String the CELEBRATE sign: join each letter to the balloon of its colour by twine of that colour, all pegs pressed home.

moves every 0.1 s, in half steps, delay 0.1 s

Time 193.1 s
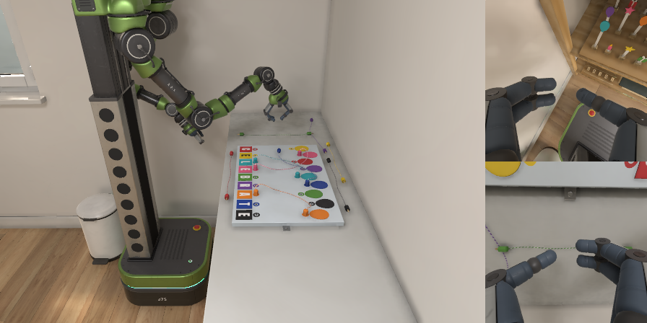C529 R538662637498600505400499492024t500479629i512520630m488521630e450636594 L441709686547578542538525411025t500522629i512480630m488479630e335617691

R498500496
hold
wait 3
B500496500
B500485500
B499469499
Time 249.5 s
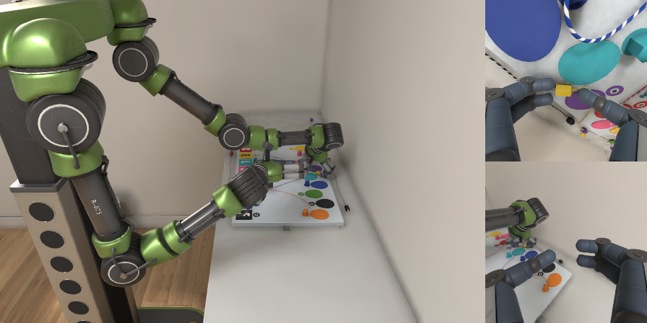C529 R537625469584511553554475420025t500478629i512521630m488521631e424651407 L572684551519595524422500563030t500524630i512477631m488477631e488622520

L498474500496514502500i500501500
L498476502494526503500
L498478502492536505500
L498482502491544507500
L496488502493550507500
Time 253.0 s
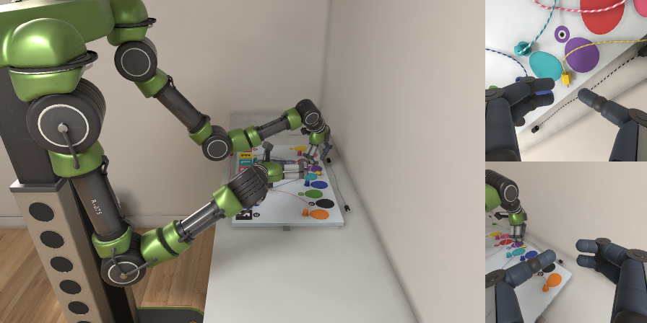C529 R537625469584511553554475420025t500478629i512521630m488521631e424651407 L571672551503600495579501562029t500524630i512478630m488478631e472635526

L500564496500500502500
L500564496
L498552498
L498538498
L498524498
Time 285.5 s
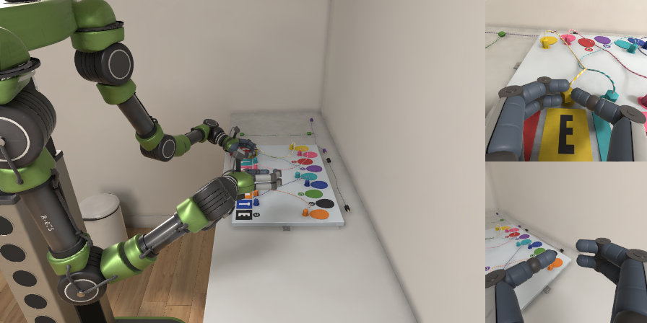C529 R518625457584511553554475420025t500478629i512521630m488521631e405651395 L511681594594534498496504400005t500514629i512496630m488488630e419643538

hold
hold
hold
hold
L498504498i500503499m500503499
L498500498500500500500t500498498i500501499m500501499
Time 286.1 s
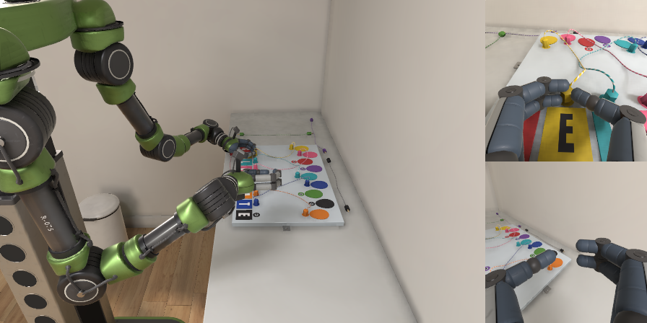C529 R518625457584511553554475420025t500478629i512521630m488521631e405651395 L511681594594534498496504400005t500514629i512495630m488488630e419643538

L498494498t500502500i500493500m500497500
L498488498502500502500t500506500i500486500m500492500
L501468494503502510500t500507501i500486501
L501450486504502518500i500489501
L507450470506502527500i500495500m500497500
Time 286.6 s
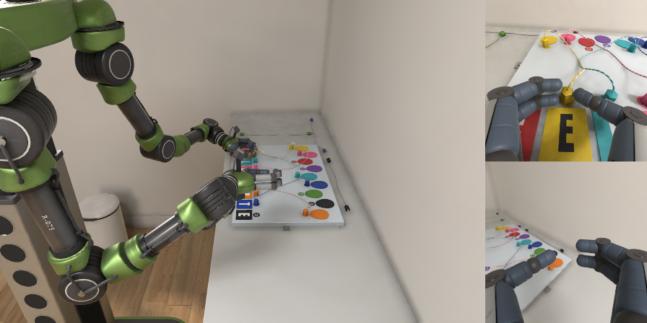C529 R518625457584511553554475420025t500478629i512521630m488521631e405651395 L511679594593537498496505400021t500520629i512483631m488482630e419643537

L510466459506502529500
L509490465504502522500
L508508479
L503524492
L500532500
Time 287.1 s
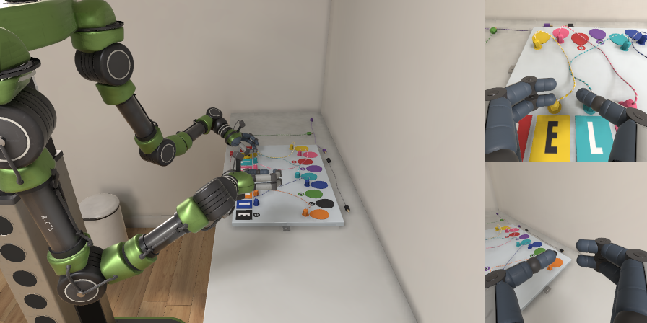C529 R518625457584511553554475420025t500478629i512521630m488521631e405651395 L513675588587550498494507400025t500522630i512480630m488480630e419644534

L502528502
L504528502m500498502
L504524504m500497504
L499518506m500497505
L492518503m500495506
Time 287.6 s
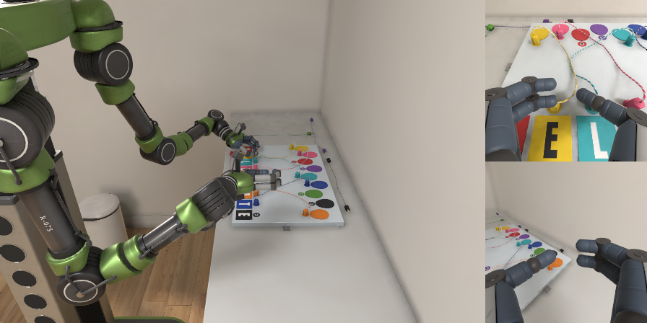C529 R518625456584511553554475420025t500478629i512521630m488521631e405651395 L513678589587550498493508401023t500522630i512480630m488483627e420644535

L490516497m500494507
L493518493m500492507
L497518492m500492507
L500518496m500492506
L500518500m500492506
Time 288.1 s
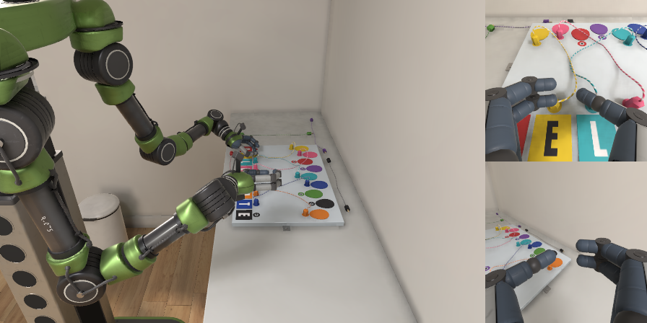C529 R518625456584511553554476419025t500478629i512521630m488521631e405651395 L513677588587550498493509401024t500522630i512480630m488481629e420644534

L502520502m500492506
Lm500492507
Lm500491507
hold
hold
R494474501501500494500 L500508500498500500500m500490508
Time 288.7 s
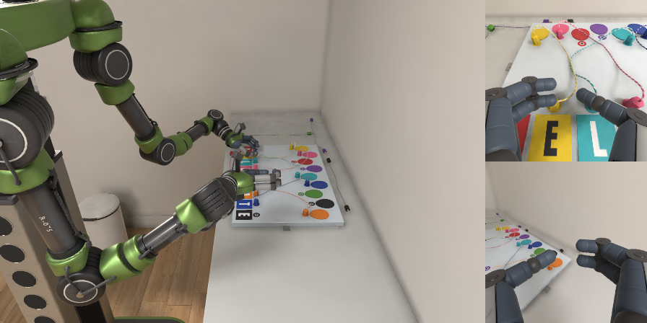C529 R517625456584511553554475419025t500478629i512521630m488521631e405651395 L513677588587550498493509401024t500522630i512480630m488481629e420644534

R486446499503500486500 L496498498500500500500m500489508
R474408496506500478500 L488490499
R466384493506500472500 L480484500500498500500m500489506
R461376491507500470500 L468472501500492500500m500493503
R461382489507500470500 L458454496498484500500m500503498
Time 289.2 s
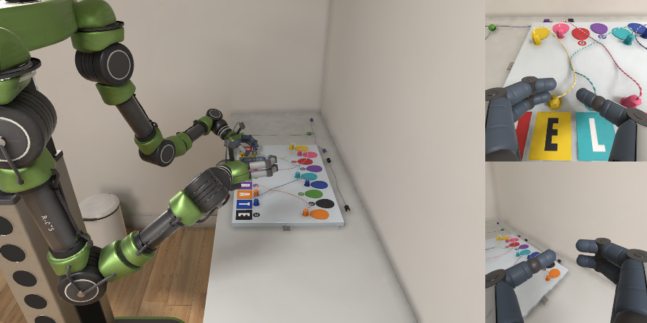C529 R514608456585499553550471419025t500478629i512521630m488521631e405651395 L511676589586551500494509401029t500522630i512480630m488471637e418645533

R463402487506500474500 L457444488495476506500m500508495
R471424487506500480500 L464440477491472511500m500508495
R481452492 L471444463484468517500
L474448452480464520500m500503498
L473458439478462524500
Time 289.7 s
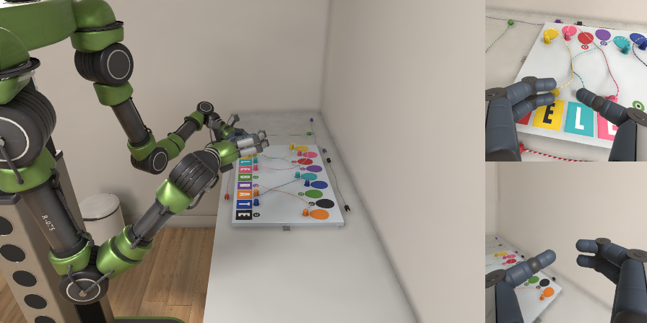C529 R509594454584487553547468418025t500478629i512521630m488521631e406651395 L504666585581558512513503401025t500522630i512480630m488479631e412649523

R496496498 L470468429478462526500
L469476421475462528500
L469484417475464528500
L471488415475464528500
L473492413473464528500
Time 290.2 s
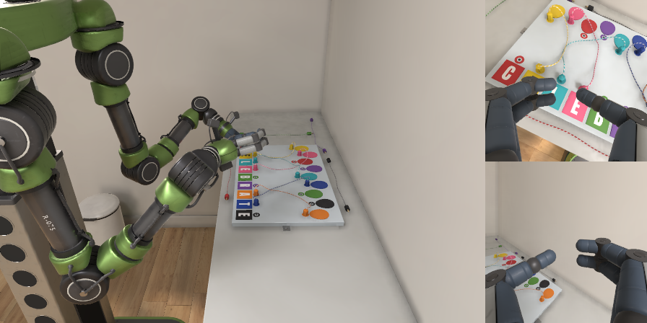C529 R508593454584487553547468418025t500478629i512521630m488521631e406651395 L498661570564574520538492408025t500522630i512480630m488480631e406651511

L473494413473464528500
L471498413473464528500
L471500415474464526500
L471502415476462526500
L473504415476462526500
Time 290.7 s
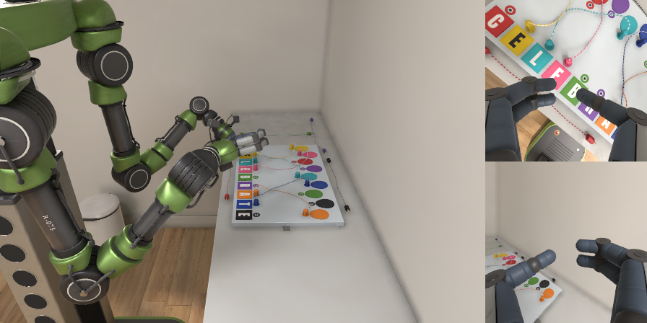C529 R508594454584487553547468418025t500478629i512521630m488521631e406651395 L493661554544588519561487422025t500522630i512480630m488480631e400652503

L473506415475462528500
L473510417473462528500
L473516421473462528500
L475522423474462526500
L474528425476462526500
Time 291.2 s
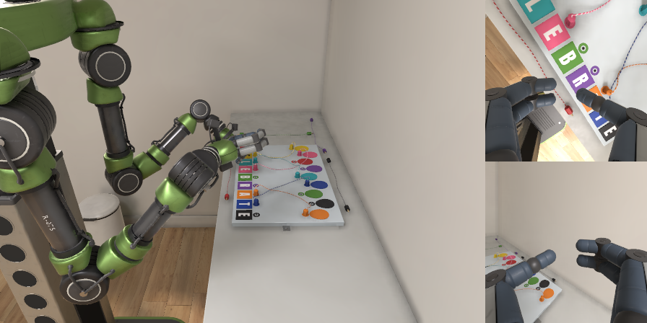C529 R508594454584487553547468418025t500478629i512521630m488521631e406651395 L488664540524596513580488441025t500522630i512480630m488480631e396651501

L474536427476462526500
L476540432478462526500
L479542438478464524500
L483542446482468523500
L486536457484472519500
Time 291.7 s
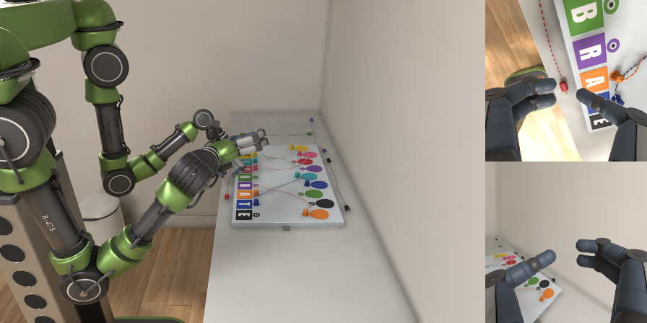C529 R508594454584487553547468418025t500478629i512521630m488521631e406651395 L483671526505600501593496464025t500522630i512480630m488480631e392651499

L489528467489478513500
L492518479
L493510489496494504500
L496504496498498502500
hold
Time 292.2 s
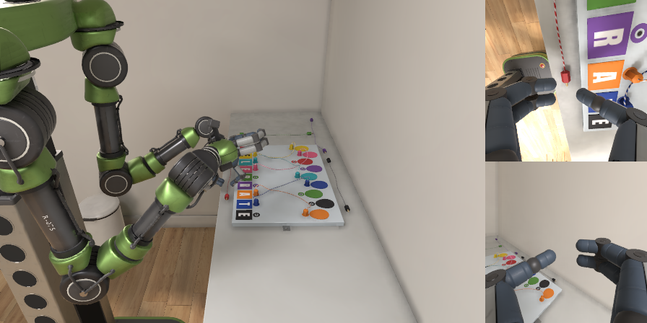C529 R508594454584487553547468418025t500478629i512521630m488521631e406651395 L481676521498600495597501475025t500522630i512480630m488480631e390651499

hold
L498498500
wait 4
L498498500
hold
hold
L498522502500502500500
L498546504500506500500
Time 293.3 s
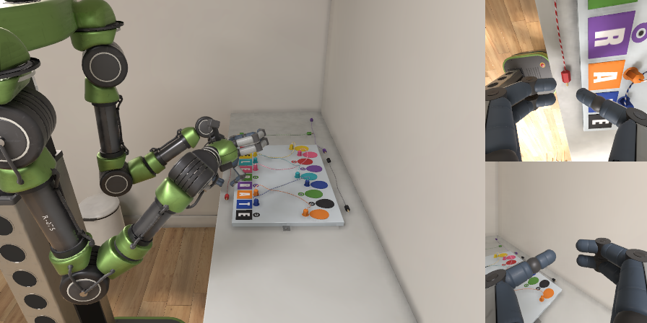C529 R508594454584487553547468418025t500478629i512521630m488521631e406651395 L481676521497600495597501475025t500522630i512480630m488480631e390651499

L494560503
L492558503
L488544503
L482530504
L478520504
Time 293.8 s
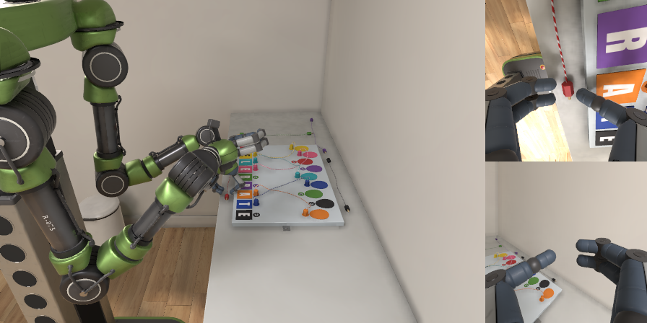C529 R508594454584487553547468418025t500478629i512521630m488521631e406651395 L480686521497600495596502473025t500522630i512480630m488480631e387651498

L477516506
L480514504
L482516504
hold
hold
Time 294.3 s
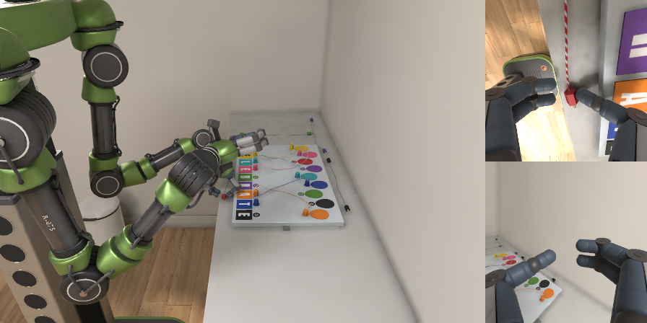C529 R508594454584487553547468418025t500478629i512521630m488521631e406651395 L476690522497600495596501473025t500522629i512480630m488480631e383650496

hold
hold
Lt500495500i500505500m500505500
hold
Lt500495500i500505500m500505500
Lt500495500i500505500m500505500
